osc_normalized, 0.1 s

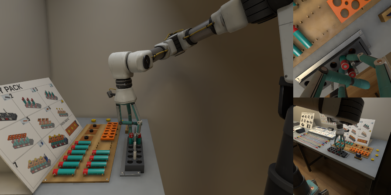R 419 -299 61, -12 -5 -99, -91 -40 13, 50, tips 0 53 154, 18 8 201, -19 9 202. Base. Camera 405 304 351, -8 -98 -21, -100 7 5

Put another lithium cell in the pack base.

[0.000, 0.000, 0.000, 0.000, 0.000, 0.000, 0.43, 0.000, 0.000, 0.000, 0.000, 0.000, 0.000, 0.000, 0.000, 0.000, 0.000, 0.000, 0.000]
